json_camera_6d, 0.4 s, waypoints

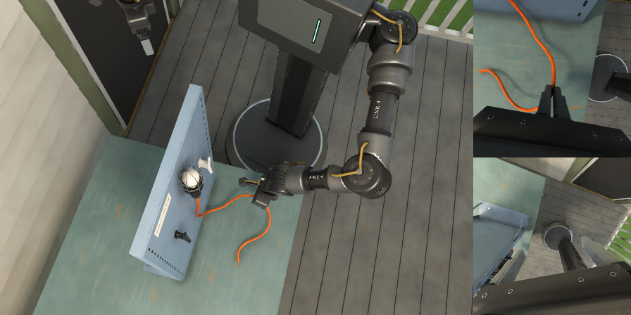R -242 -331 1067, 1 31 95, -27 -92 30, 110. L 72 136 1407, -22 31 93, 37 -85 37, 6. Camera 2233, 0 -36 -93
{"right": {"position": [-0.242, -0.331, 1.067], "rotation": [-0.963, 0.259, -0.074, -0.269, -0.915, 0.300], "gripper": 0.110}, "left": {"position": [0.072, 0.136, 1.407], "rotation": [-0.903, -0.424, -0.071, 0.371, -0.852, 0.368], "gripper": 0.006}}

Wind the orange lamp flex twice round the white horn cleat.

{"right": {"position": [-0.242, -0.331, 1.067], "rotation": [-0.963, 0.259, -0.074, -0.269, -0.915, 0.300], "gripper": 0.110}, "left": {"position": [0.026, 0.041, 1.364], "rotation": [-0.916, -0.388, -0.103, 0.316, -0.854, 0.413], "gripper": 0.000}}
